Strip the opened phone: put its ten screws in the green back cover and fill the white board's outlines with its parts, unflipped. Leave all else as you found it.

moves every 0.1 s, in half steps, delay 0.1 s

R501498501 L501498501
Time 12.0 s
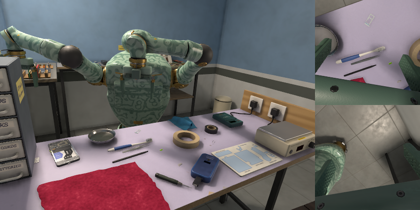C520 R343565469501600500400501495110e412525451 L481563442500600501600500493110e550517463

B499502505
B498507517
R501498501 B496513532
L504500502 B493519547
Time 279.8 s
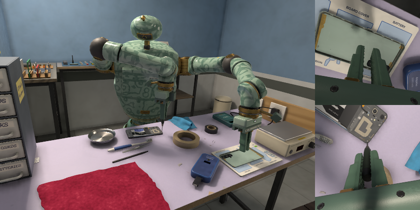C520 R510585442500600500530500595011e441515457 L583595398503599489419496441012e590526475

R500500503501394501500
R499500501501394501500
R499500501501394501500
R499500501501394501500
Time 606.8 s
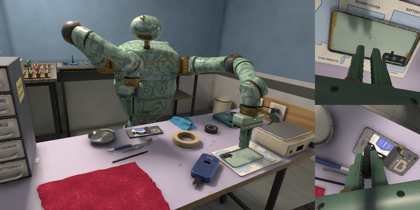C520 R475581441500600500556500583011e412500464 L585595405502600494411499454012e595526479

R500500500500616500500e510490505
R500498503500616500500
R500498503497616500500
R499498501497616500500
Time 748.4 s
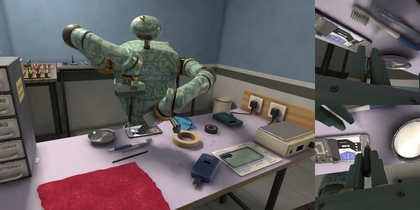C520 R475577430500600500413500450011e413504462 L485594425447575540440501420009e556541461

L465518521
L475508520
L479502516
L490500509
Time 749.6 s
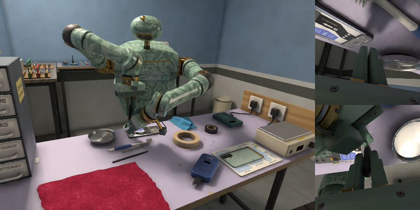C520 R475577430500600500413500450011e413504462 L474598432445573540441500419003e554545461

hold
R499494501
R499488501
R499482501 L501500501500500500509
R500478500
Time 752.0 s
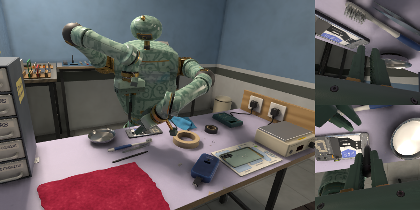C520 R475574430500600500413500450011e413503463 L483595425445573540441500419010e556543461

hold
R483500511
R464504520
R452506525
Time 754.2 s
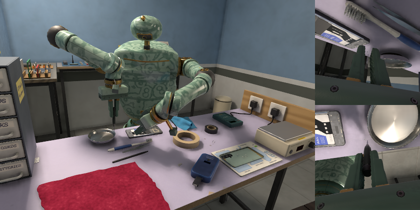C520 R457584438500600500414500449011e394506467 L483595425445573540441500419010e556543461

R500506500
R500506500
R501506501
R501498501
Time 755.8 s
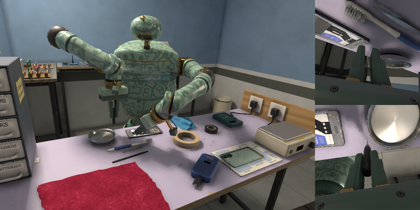C520 R457584438499600500414500449011e395506467 L483595425445573540441500419010e556543461

R503500500
hold
R503498503
hold
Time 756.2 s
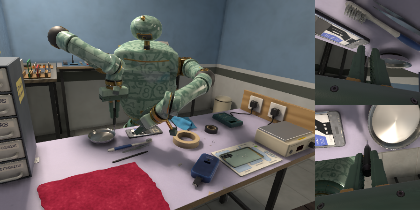C520 R457585438499600500414500449011e395506466 L483595425445573540441500419010e556543461

hold
hold
R500496500
hold
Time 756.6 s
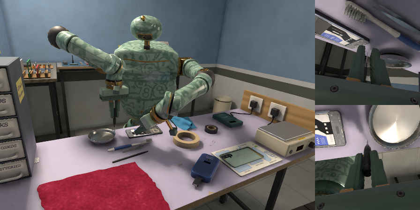C520 R458585439499600500414500449011e395506466 L483595425445573540441500419010e556543461

R501496501
R500494503
R499494501
R499494501
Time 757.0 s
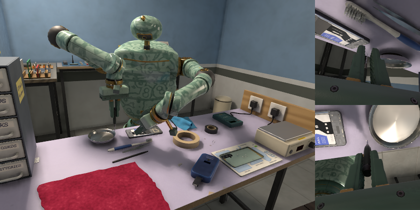C520 R458584438499600500414500449011e395506467 L483595425445573540441500419010e556543461

hold
R501496501
hold
hold
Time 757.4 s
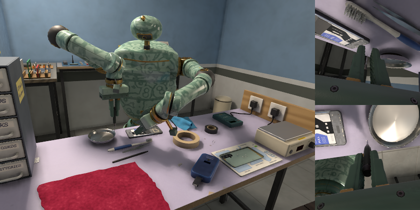C520 R458583438500600500414500449011e395506467 L483595425445573540441500419010e556543461

hold
R506498497
R510498493
R515498492
R515498492
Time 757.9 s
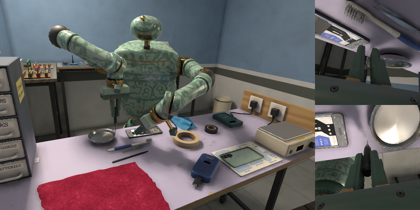C520 R459583437499600500414500449011e397506466 L483595425445573540441500419010e556543461

R512498492499500499500
R512498492
R515498492
R515498492
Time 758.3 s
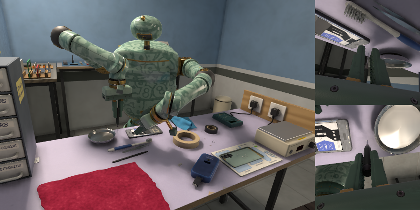C520 R462583435500600500414500449011e399506465 L483595425445573540441500419010e556543461

R515498492
R515498492
R513496494
R512496492
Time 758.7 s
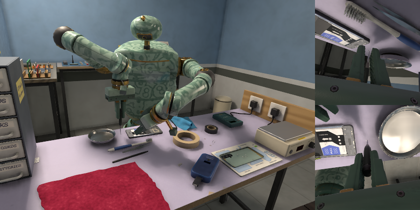C520 R465583433500600500414500449011e403506463 L483595425445573540441500419010e556543461

R512494492
R513492494
R512490495
R510490493
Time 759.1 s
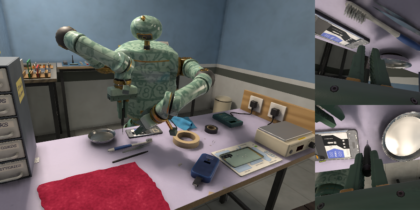C520 R468581431500600500414500449011e405506462 L483595425445573540441500419010e556543461

R509488495
R507488496
R506492497
R503496500
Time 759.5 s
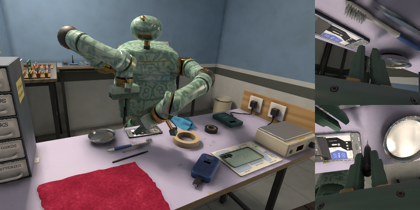C520 R470579430500600500414500449011e408506462 L483595425445573540441500419010e556543461

hold
hold
L480508508500500500503
L461518514
L454522518
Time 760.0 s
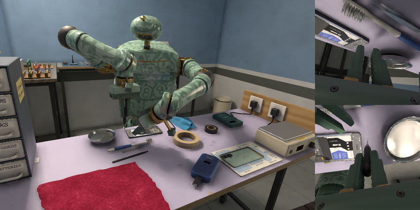C520 R470579430500600500414500449011e408506462 L480596426445573540441500419013e555543461

L457518518
L464512517
L472508514
L480502513
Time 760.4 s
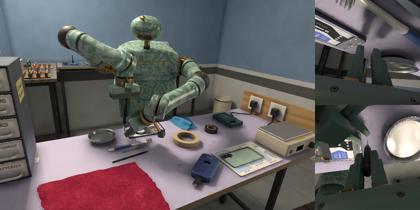C520 R470579430500600500414500449011e408506462 L472600430445573540441500419013e550546461

L482500513
L490498507
L497498503
hold
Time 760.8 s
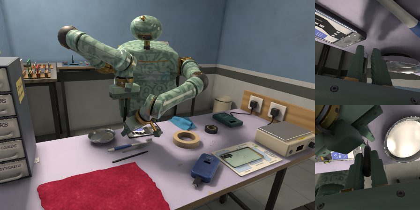C520 R470579430500600500414500449011e408506462 L469600432445573540441500419013e549547461

hold
L499498501500500500497
L499498501500500500496
hold
L501500501500500500497
hold
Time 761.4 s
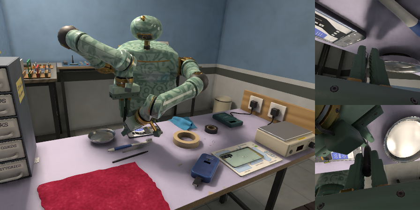C520 R470579430500600500414500449011e408506462 L469600432445573540441500419008e549547461

hold
hold
hold
R499492501 L501498501500500500496
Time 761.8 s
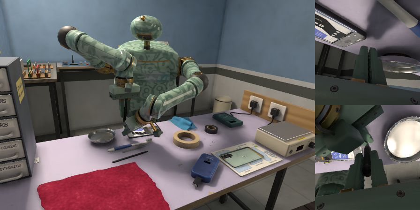C520 R470579430500600500414501449011e408506462 L469600432445573540441500419002e549547461

R499488501
R500480500
R500476500 L501504501499500499509
R500478500
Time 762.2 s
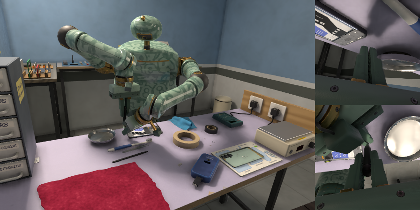C520 R470578430500600500414501449011e408505462 L469599432445573541441500419001e549546461

L500508503499500499509
L499500501500500500497
hold
hold
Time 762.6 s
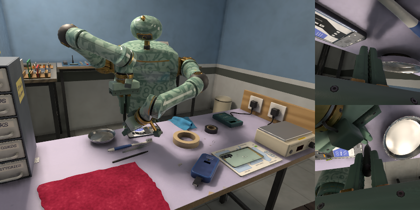C520 R470576430500600500414500449011e408504463 L469600432445573540441500419002e549547461

L501498501499500501509
hold
L500498503500500500500
L499498501
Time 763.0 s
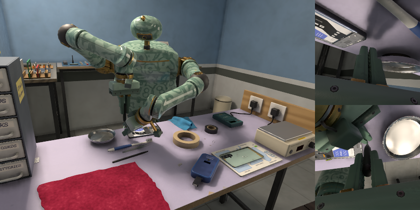C520 R470576430500600500414500449011e408504463 L469600432445573540441500419002e550547461

L499498501500500500509
L509486495
L528466486
L551454478497502497500
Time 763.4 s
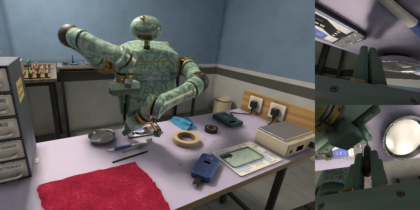C520 R470576430500600500414500449011e408504463 L470599431445573540441500419002e550546461

L573454474496502493500
L592466473492502488500
L604484478488502484500
L608498482485502481500
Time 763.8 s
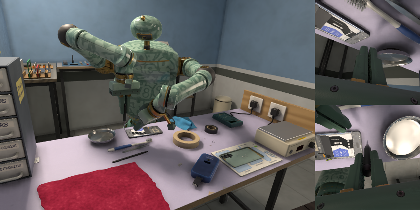C520 R470576430500600500414500449011e408504463 L485591425448577538440499420002e557539461

L608502482484502479500
R501498501500518500500 L608502482484502479500
R503498503500548500500 L610502484485502481500
R506498503500576500500 L610502481485502481500
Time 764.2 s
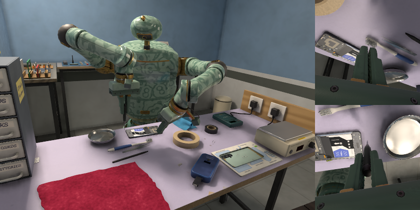C520 R470576430500600500411500454011e408504463 L508591420460587528439498421002e570532465

R506500503499598499500 L610502481484502479500
R506500503499610499500e510492502 L608502482484504479500
R506498503499612499500 L608500482484504479500
R507498502497614500500 L610500481482502481500
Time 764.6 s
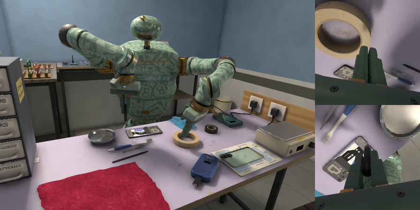C520 R471576430500600500402500521011e409503463 L532592416474595518437497422002e580528470

R507502502499614499500 L610500481482502481500
R508504503499614499500 L610500481485502481500
R507504505499614499500 L609498480482502481500
R506502503499614499500 L610500481482502481500
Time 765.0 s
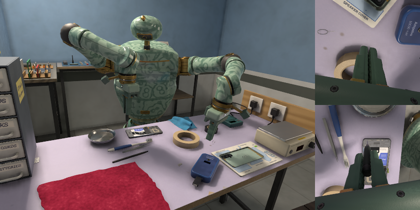C520 R473576430500600500453500588011e411503463 L557592411487599506436496424002e589525475

R506502503499614499500e508496500 L608500482482502481500
R507504502499614499500 L603512482485502484500
R508504503499614499500 L594534482489502488500
R508504503500614500500 L574546486493502493500
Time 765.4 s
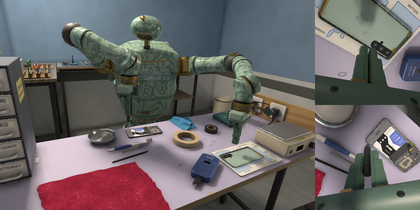C520 R474577431500600500536500593011e412503463 L580593406500600494434495425002e595526480

R507504502500614500500e511496501 L549544491
R506502503499616499500 L526530496
R506502503499614499500
R507504505499614499500
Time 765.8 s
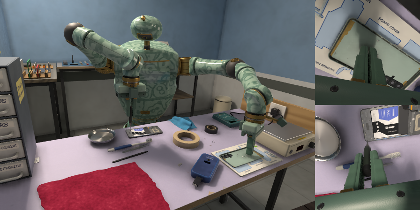C520 R476578431500600500595500533011e414502463 L592602403503600491433495426002e596532479

R507504505499614499500e515492502
R506504503500614500500
R504502502500614500500
R503502500497614500500
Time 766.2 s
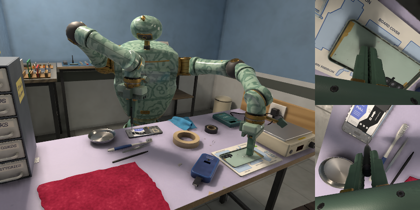C520 R478580432500600500586500449011e417501463 L592603403503600491433495426002e596532479

R503502500497614500500
R501500501499612499500
R501502501499612499500
R500502500499598499500e513490505
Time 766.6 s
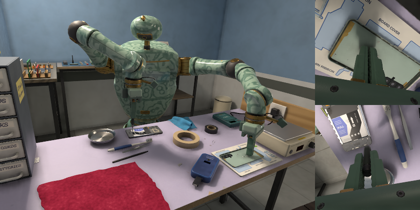C520 R478580431500600500518500402011e418500463 L592603403503600491433495426002e596532479

R501500501499572499500
R501498501500544500500
R500500500500520500500
R500500500
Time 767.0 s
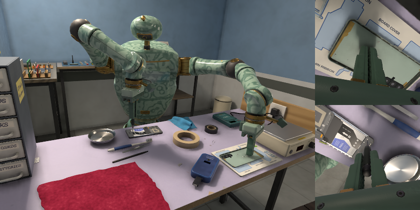C520 R479581431500600500462500407011e420498464 L592602403503600491433495426002e596532479

hold
hold
L500500500500500500510
R499498501
